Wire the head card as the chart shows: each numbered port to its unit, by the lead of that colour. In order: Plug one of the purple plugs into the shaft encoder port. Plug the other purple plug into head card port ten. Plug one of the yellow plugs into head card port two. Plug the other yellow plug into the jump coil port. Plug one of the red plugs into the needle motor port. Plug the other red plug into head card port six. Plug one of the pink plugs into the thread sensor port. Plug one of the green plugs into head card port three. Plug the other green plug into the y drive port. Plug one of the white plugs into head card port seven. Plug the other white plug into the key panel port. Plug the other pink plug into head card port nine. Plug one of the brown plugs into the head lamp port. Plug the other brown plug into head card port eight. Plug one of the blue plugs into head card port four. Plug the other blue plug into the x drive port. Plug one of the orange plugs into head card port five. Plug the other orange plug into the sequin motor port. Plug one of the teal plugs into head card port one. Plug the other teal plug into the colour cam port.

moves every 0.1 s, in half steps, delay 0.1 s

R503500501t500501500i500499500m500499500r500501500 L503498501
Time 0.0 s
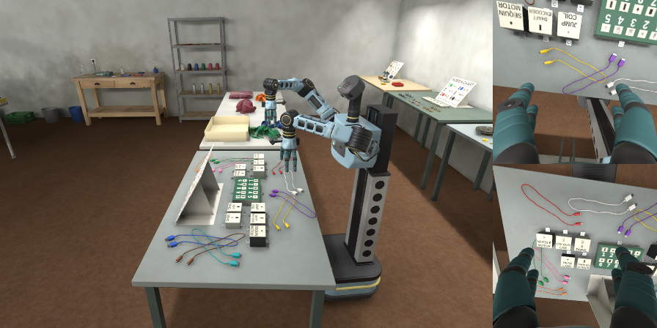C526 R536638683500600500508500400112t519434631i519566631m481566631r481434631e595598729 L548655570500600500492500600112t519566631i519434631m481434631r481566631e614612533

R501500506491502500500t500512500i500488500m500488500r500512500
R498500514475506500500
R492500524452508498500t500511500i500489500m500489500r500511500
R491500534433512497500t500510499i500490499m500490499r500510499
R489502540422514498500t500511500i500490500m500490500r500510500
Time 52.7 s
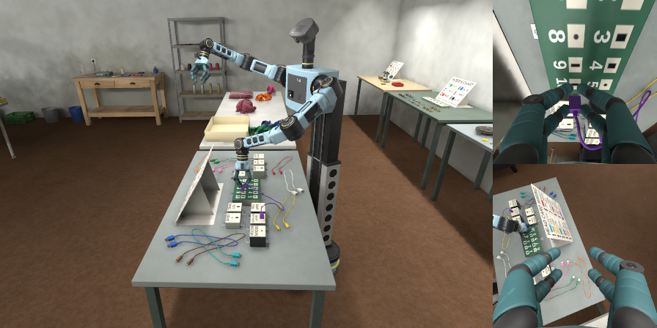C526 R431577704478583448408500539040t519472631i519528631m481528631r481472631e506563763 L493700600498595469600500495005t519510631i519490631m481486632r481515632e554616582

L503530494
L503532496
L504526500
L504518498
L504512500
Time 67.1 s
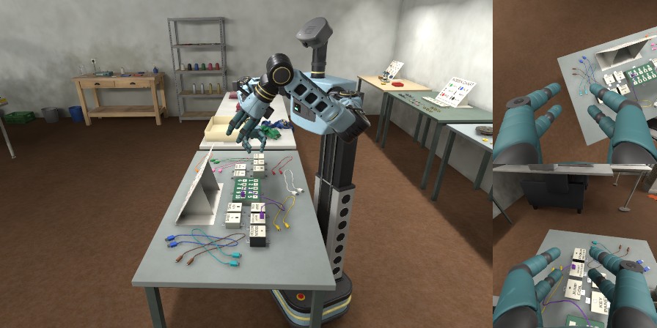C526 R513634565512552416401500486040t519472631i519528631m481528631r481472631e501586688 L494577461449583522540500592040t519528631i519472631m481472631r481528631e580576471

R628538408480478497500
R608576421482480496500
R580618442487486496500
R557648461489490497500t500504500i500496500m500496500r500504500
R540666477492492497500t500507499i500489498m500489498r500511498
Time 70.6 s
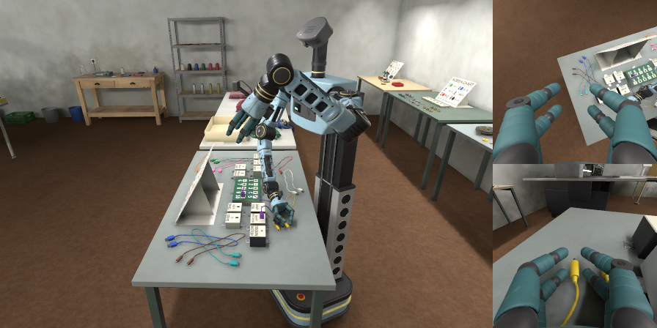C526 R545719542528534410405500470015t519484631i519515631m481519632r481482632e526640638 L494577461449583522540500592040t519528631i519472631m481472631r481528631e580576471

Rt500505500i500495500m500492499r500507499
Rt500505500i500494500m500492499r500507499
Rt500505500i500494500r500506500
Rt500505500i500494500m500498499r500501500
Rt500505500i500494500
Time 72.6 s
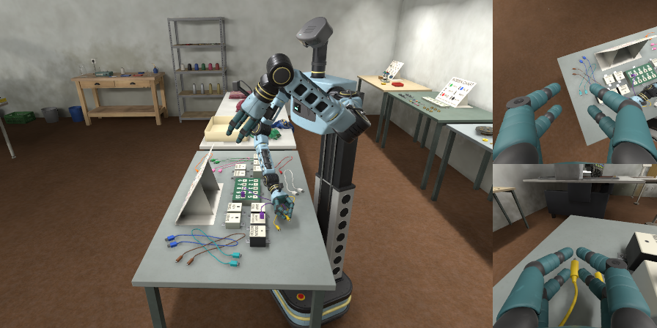C526 R545708542528535411405500470003t519490631i519510631m481512632r481486632e520637647 L494577461449583522540500592040t519528631i519472631m481472631r481528631e580576471

Rr500514495
hold
Rm500486494r500515494
R500500504m500486493r500515494
Rr500516493
Rm500485493r500517493
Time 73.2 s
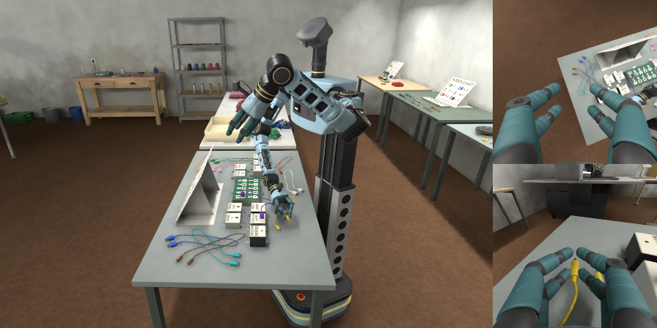C526 R545708542528534410405500470003t519490631i519510631m481512632r481487632e520637647 L494577461449583522540500592040t519528631i519472631m481472631r481528631e580576471

Rm500485493
Rr500518492
Rm500484493
Rm500484492
R500494504500502500500m500483492r500519491
R497474511504504500500
R495444521508506503500m500482492r500520491
R490408532515508503500
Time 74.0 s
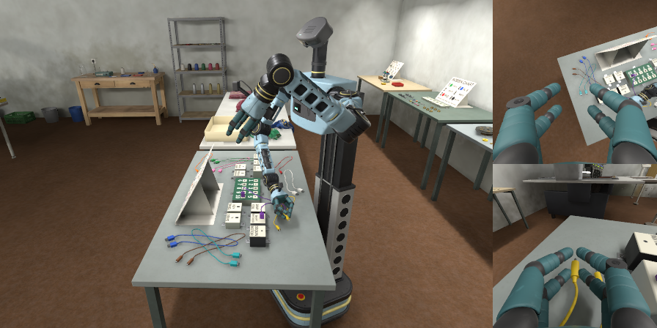C526 R545707543527535410404500471003t519490631i519510631m481512632r481488632e520637648 L494577461449583522540500592040t519528631i519472631m481472631r481528631e580576471

R487378540519512506500m500481491r500521490
R484360547523514506500
R483356554525516505500e509472599
R477368564532522506500m500480491r500522490e510472585
R470388577541530506500r500522489
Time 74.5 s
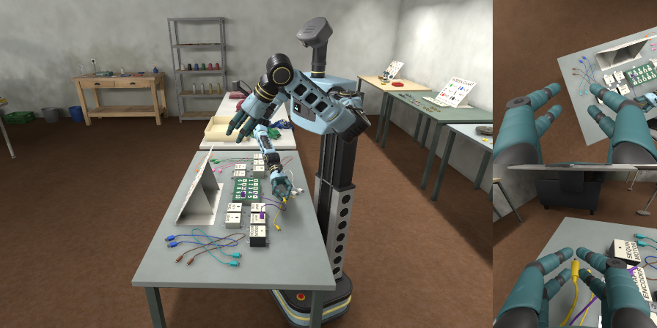C526 R542685550519549415402501479003t519490631i519510631m481512632r481488632e519632669 L494577461449583522540500592040t519528631i519472631m481472631r481528631e581576471

R463424589550538505500m500479490r500523489
R459458598556544504500
R456484602561548500500
R455498605561550495500m500478489r500524488e497492506
R453504604562550490500
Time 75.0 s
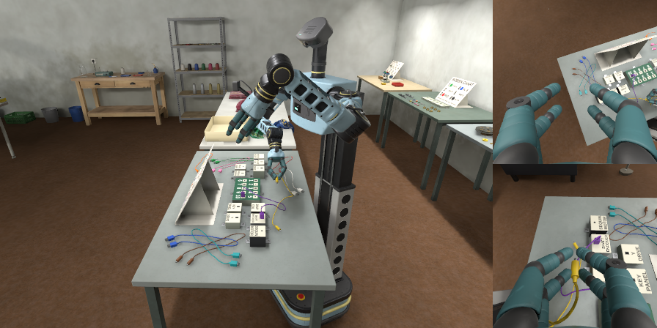C526 R534670568498575434400501504003t519490631i519510631m481512632r481488632e522628680 L494577461449583522540500592040t519528631i519472631m481472631r481528631e580576471

R451506605562548488500m500477489
R450506607561548484500
R448508608561548479500m500476488r500525487
R447510611559550474500
R447516611557550470500e480480506
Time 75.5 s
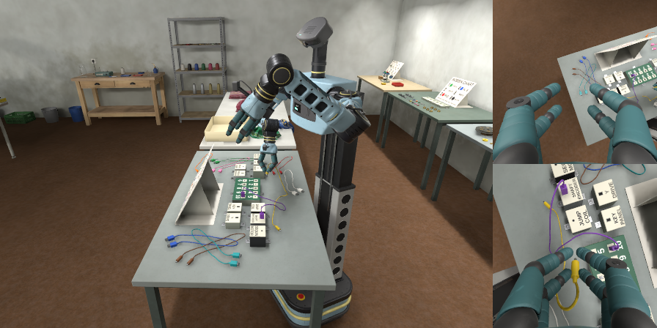C526 R523671590490596473407501537003t519490631i519510631m481512632r481488632e519626681 L494577461449583522540500592040t519528631i519472631m481472631r481528631e580576471

R447534614555548467500m500475487r500526486
R448558615551546464500
R451588609547540464500m500474487
R457608599539532466500r500527486
R466606581529524474500m500474486r500527485
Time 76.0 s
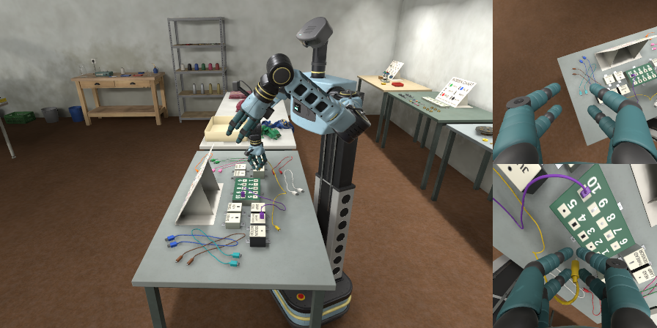C526 R513680614510599511424501566003t519490631i519510631m481512632r481488632e517622684 L494577461449583522540500592040t519528631i519472631m481472631r481528631e580576471

R474588563521518480500m500473486
R486556539r500528485
R495528521
Rm500472485r500528484
hold
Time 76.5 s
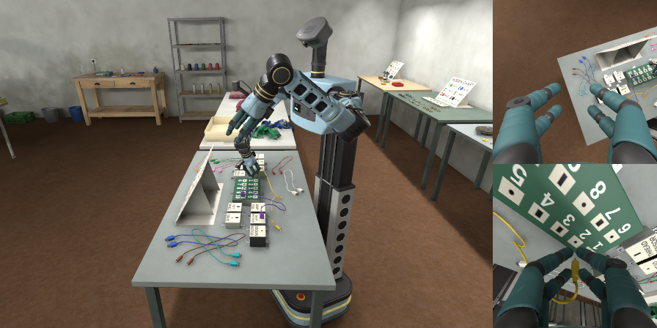C526 R508696626526594523433500574003t519490631i519510631m481512632r481488632e519624683 L494577461449583522540500592040t519528631i519472631m481472631r481528631e581576471

Rr500529484
R500500500500500500500m500471484r500529483
hold
Rm500470484
Rr500530483
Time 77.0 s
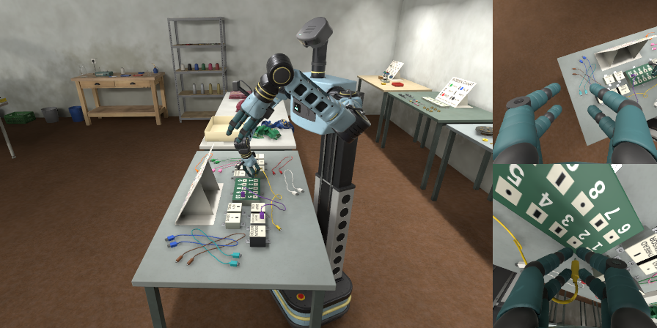C526 R508697626526594523433500574003t519490631i519510631m481512632r481488632e519624683 L494577461449583522540500592040t519528631i519472631m481472631r481528631e580576471

Rm500470483r500530482
R503502501m500469483
R501518502499500498500m500469482r500531482
R500536500496500497500
R500552500495500496500r500531481
R500554500m500468481
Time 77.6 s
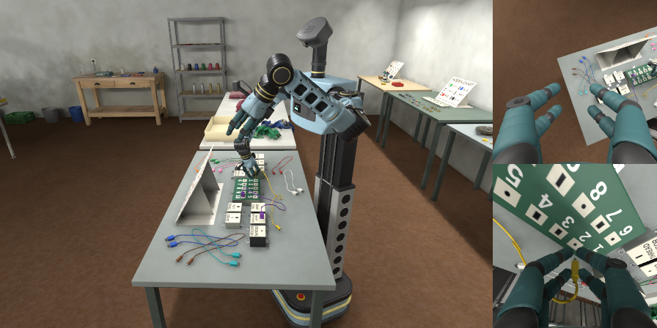C526 R508699626527594523433501574003t519490631i519510631m481512632r481488632e519625682 L494577461449583522540500592040t519528631i519472631m481472631r481528631e580576471

R500542500r500532481
R500528500
R500516500m500467480r500532480
R503510501
R501508502r500533480
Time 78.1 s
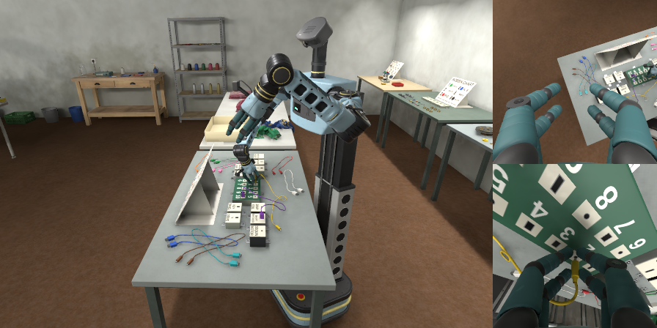C526 R507707625528593521433503574003t519490631i519510631m481512632r481488632e520627679 L494577461449583522540500592040t519528631i519472631m481472631r481528631e580576471

R501506502499500503500m500467479r500533479
R501502502490500512500m500467479
R502500504482500521500r500533479
R505496504473500530500m500466479
R505496506471500531500m500466478r500534478
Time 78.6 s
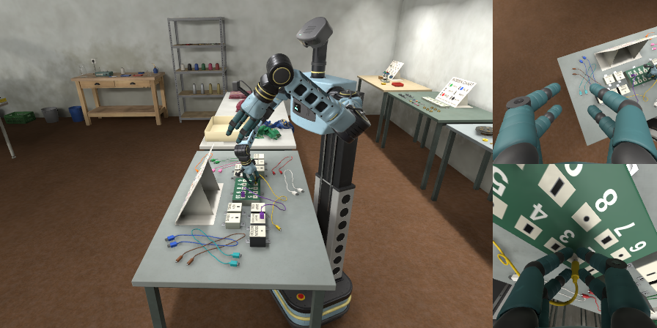C526 R507708625524595518433503574003t519490631i519510631m481512632r481489632e521627681 L494577461449583522540500592040t519528631i519472631m481472631r481528631e580576471

R505496504478500523500
hold
Rm500465478
Rm500465477r500535477
R499502498
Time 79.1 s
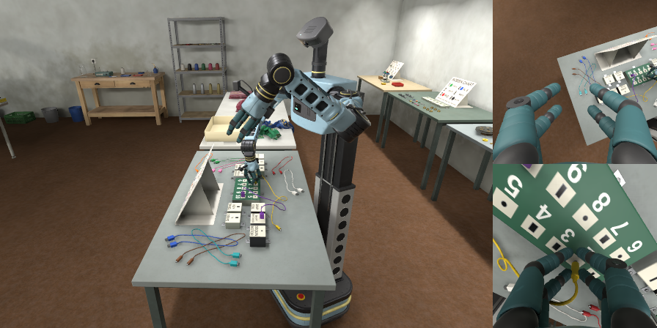C526 R508707626510599506433503574003t519490631i519510631m481512632r481489632e524623689 L494577461449583522540500592040t519528631i519472631m481472631r481528631e580576471

hold
Rm500464476
Rr500536476
R497506499
R496510497m500464475
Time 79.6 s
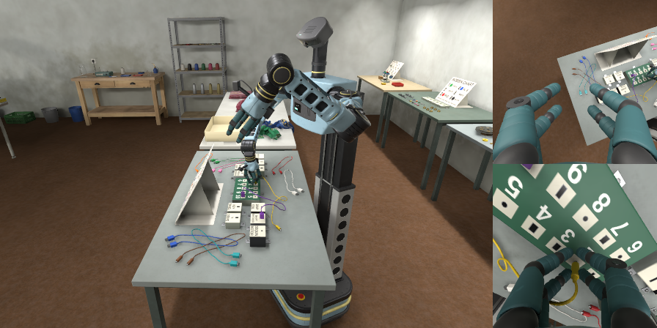C526 R508707626510599506433503574003t519490631i519510631m481512632r481489632e524623689 L494577461449583522540500592040t519528631i519472631m481472631r481528631e580576471

R496514497
R498518496r500536475
R499518498
R500520500
hold
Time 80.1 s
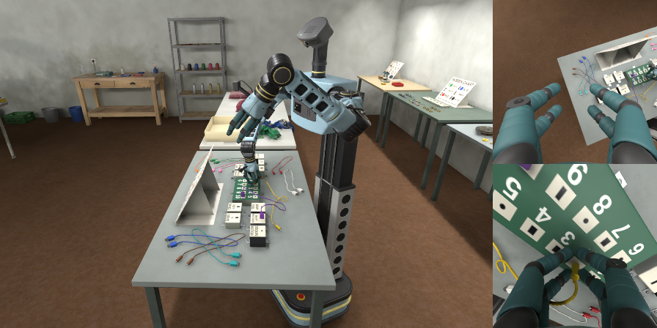C526 R507709625511599506433503574003t519490631i519510631m481512631r481489632e524623688 L494577461449583522540500592040t519528631i519472631m481472631r481528631e580576471

hold
hold
R497510499m500463476
R497504499e496496502
R497498499r500536476e495492503
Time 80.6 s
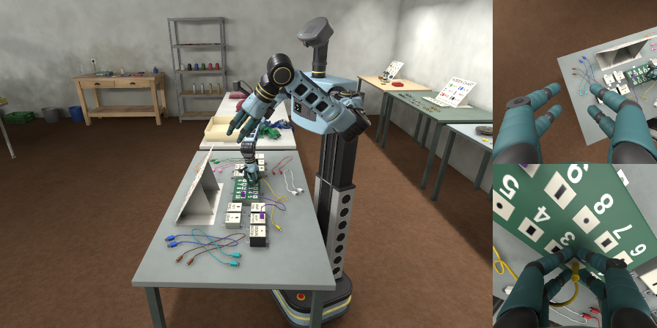C526 R508710625511599506433503574003t519490631i519510631m481512631r481489631e524624688 L494577461449583522540500592040t519528631i519472631m481472631r481528631e580576471

R497496499
R497496499
R499496498
hold
R499502498
R499506498t500494500i500506500m500469479r500531479
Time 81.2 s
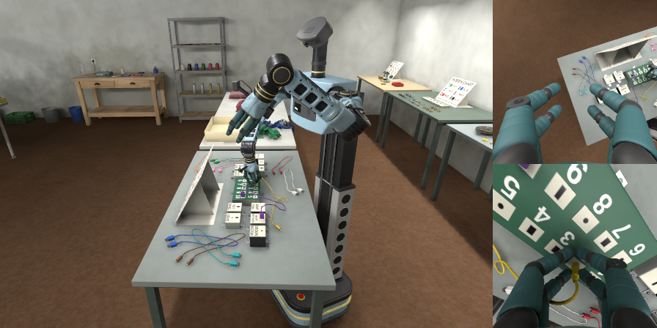C526 R507709625510599505433503574003t519490631i519510631m481512631r481489631e524623688 L494577461449583522540500592040t519528631i519472631m481472631r481528631e580576471

Rt500485500i500515500m500478483r500521483
Rm500481485r500518485
Rm500483487r500516487
Rm500485489r500514490
Rm500487492r500512492
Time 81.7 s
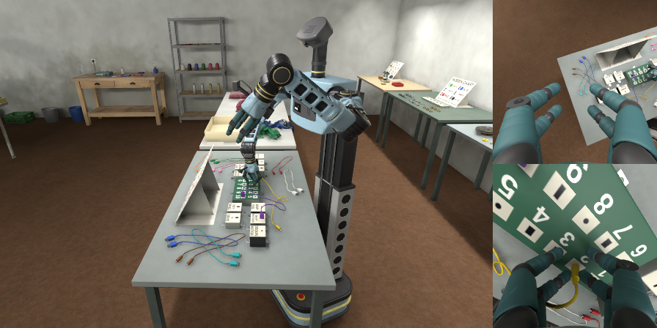C526 R507710625510599505433503574032t519476631i519524631m481512628r481488628e524623688 L494577461449583522540500592040t519528631i519472631m481472631r481528631e580576471

R499498498m500490494r500510494
Rm500492495r500508495
Rm500494497r500506497
Rm500496498r500504498
Rm500498500r500502500
Rm500500501r500499501
Rm500502502r500497502
Rm500504502r500496502
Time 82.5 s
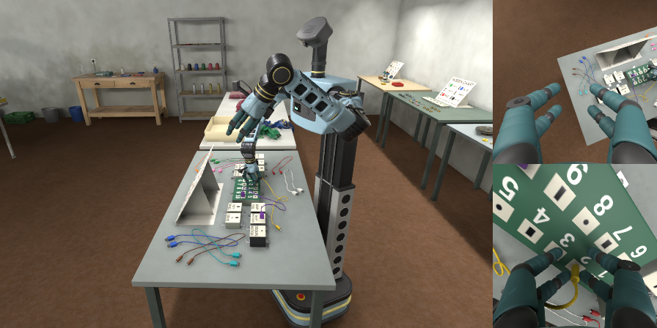C526 R507710625510599505433503574033t519475631i519525631m481514627r481486627e524623688 L494577461449583522540500592040t519528631i519472631m481472631r481528631e581576471

Rm500505502r500493503
Rm500508503r500491503
Rm500508502
Rr500495501
hold
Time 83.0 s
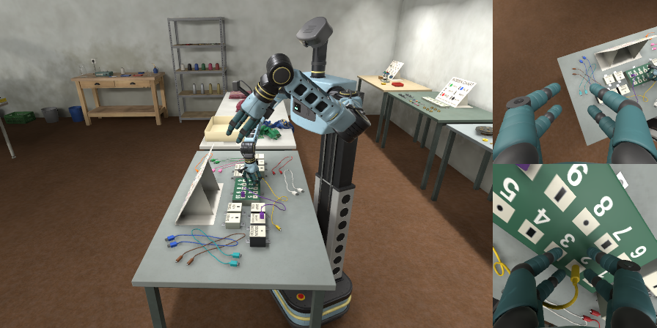C526 R507710625510599505433503574033t519475631i519525631m481522631r481477631e524623688 L494577461449583522540500592040t519528631i519472631m481472631r481528631e581576471

Rm500502500
Rr500499500
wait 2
R501470502502500504500
R501436502501500506500
R503390501497500511500
R504362503493500513500
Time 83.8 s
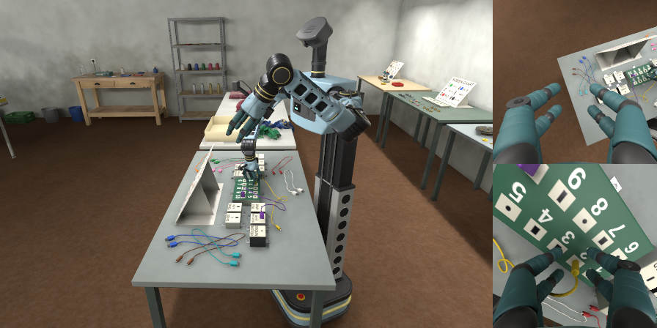C526 R507704625508600505433501574033t519475631i519525631m481525631r481475631e524622690 L494577461449583522540500592040t519528631i519472631m481472631r481528631e581576471

R505362504491500514500
R505382504492500511500
R505426504
R502462504
R501486502
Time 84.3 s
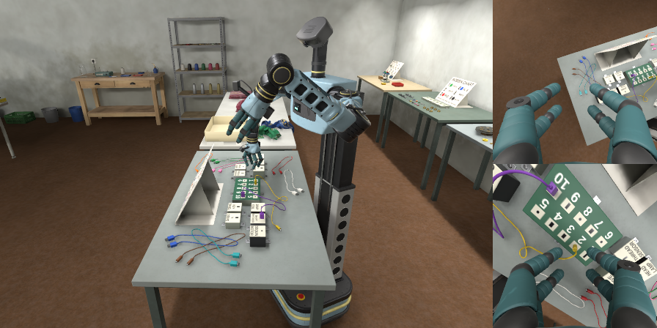C526 R507681625500600500433500574033t519475631i519525631m481525631r481475631e522610698 L494577461449583522540500592040t519528631i519472631m481472631r481528631e581576471

hold
hold
R503500501
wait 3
R503500501
hold
R503500501
hold
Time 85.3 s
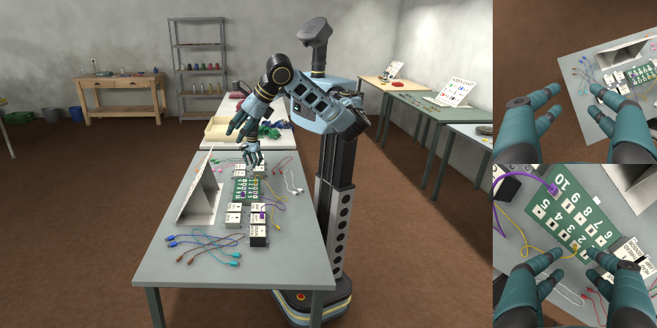C526 R507680625500600500433500574033t519475631i519525631m481525631r481475631e522609699 L494577461449583522540500592040t519528631i519472631m481472631r481528631e581576471

hold
B500503500
B499513500
B498528500
B496541500
B495550501
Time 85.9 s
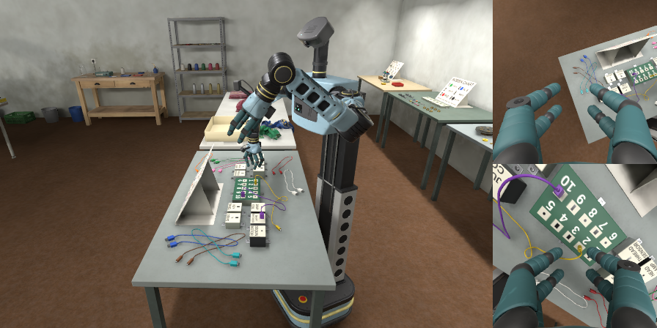C526 R510681620500600499433501574033t519475631i519525631m481525631r481475631e525609694 L496577457449583522540500592040t519528631i519472631m481472631r481528631e583576466

B495553501
B496551501
B497543501
B497532500
B498517500
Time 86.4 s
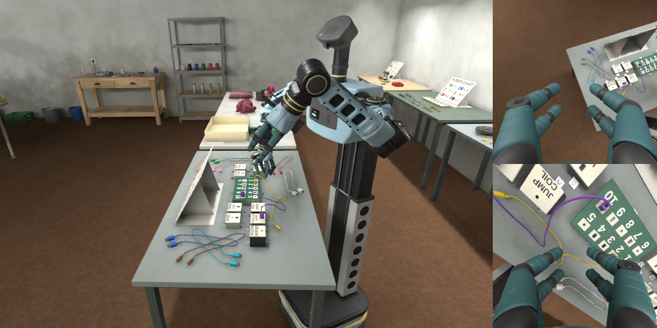C526 R522680595500600501432499574033t519475631i519525631m481525631r481475631e536609671 L510578430449583523539499592040t519528631i519472631m481472631r481528631e595576444

hold
hold
hold
hold
R503498494
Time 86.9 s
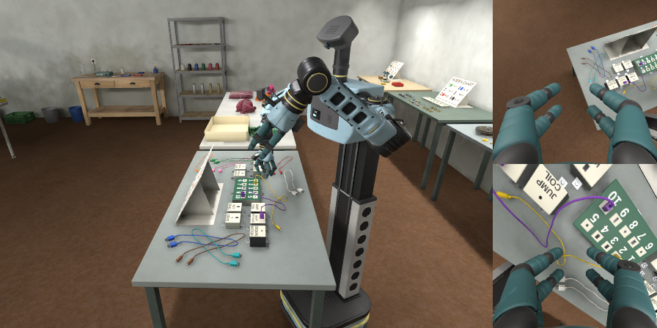C526 R523681595500600500432500574033t519475631i519525631m481525631r481475631e538609668 L509577431449583522540500592040t519528631i519472631m481472631r481528631e597576440

hold
hold
hold
hold
hold
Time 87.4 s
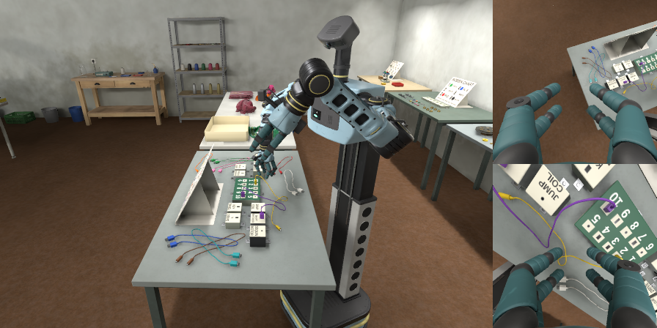C526 R523680594500600500432500574033t519475631i519525631m481525631r481475631e538609667 L510577430449583522539500592040t519528631i519472631m481472631r481528631e597576440

hold
hold
R506498472498490501500
R511498443497478504500
R519498407494458505500
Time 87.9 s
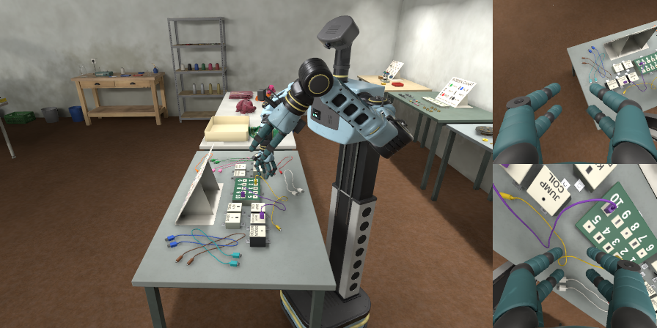C526 R523680592500600500431500572033t519475631i519525631m481525631r481475631e538610667 L510577430449583522539500592040t519528631i519472631m481472631r481528631e597576440

R526498385490440507500
R529498383489426508500
R529496392488420506500
R528496406487420505500
R526496416486420503500
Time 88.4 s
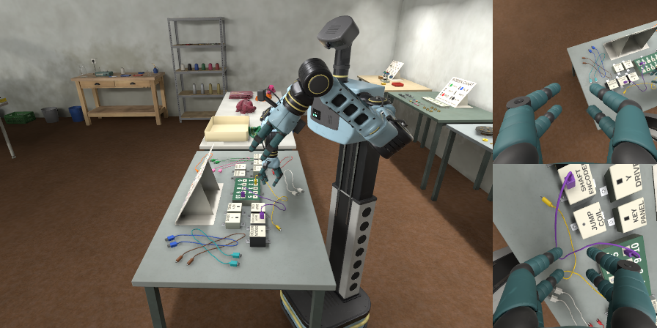C526 R528680570497600493406500535033t519475631i519525631m481525631r481475631e534624652 L510577430449583522539500592040t519528631i519472631m481472631r481528631e597576440

R525496422485420501500e471510445
R525496423485418501500
R523500423486418498500
R525508422487420496500
R523534418487426496500
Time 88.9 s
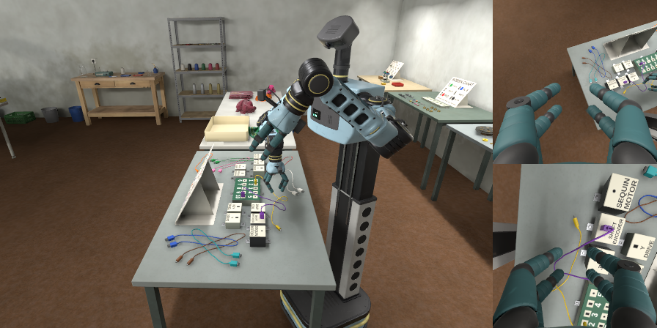C526 R533680553504599484403500478033t519475631i519525631m481525631r481475631e529627640 L510577430449583522539500592040t519528631i519472631m481472631r481528631e597576440

R523564414488432495500
R519598416489446497500
R516614424491458496500
R512610437492472497500
R512592453495480498500
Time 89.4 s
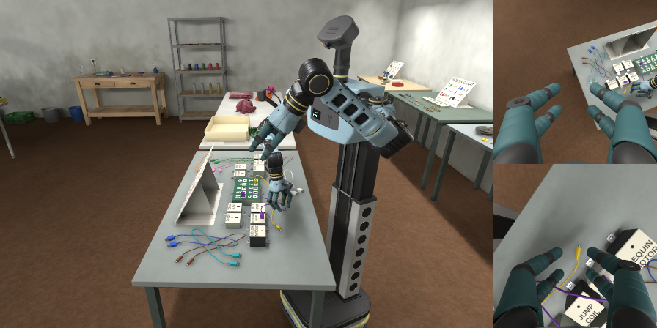C526 R537696535515597481420501439033t519475631i519525631m481525631r481475631e528631623 L510577430449583522539500592040t519528631i519472631m481472631r481528631e597576440

R508558473
hold
R500510500
hold
hold
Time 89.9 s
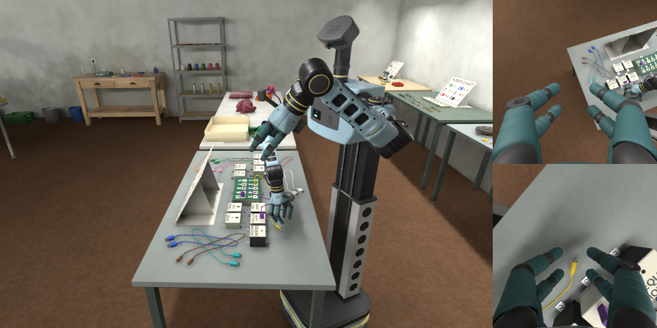C526 R539706530517597481425500434033t519475631i519525631m481525631r481475631e531634615 L510577430449583522539500592040t519528631i519472631m481472631r481528631e597576440

hold
hold
hold
R502498504
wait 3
R502520508499486498500t500501500i500499500m500499500r500501500
